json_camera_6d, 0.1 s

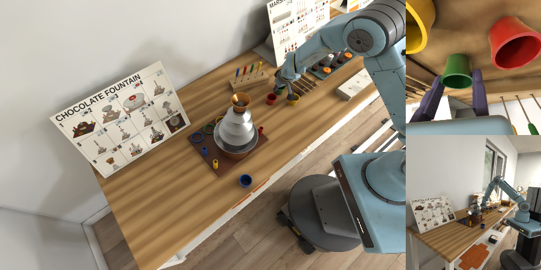R 343 -218 949, -4 28 96, -91 39 -15, 45. Camera 1555, -7 -50 -87
{"arm": {"position": [0.343, -0.218, 0.949], "rotation": [0.420, 0.875, -0.241, -0.907, 0.393, -0.154], "gripper": 0.045}}

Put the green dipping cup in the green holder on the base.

{"arm": {"position": [0.342, -0.223, 0.940], "rotation": [0.424, 0.873, -0.241, -0.905, 0.396, -0.156], "gripper": 0.035}}
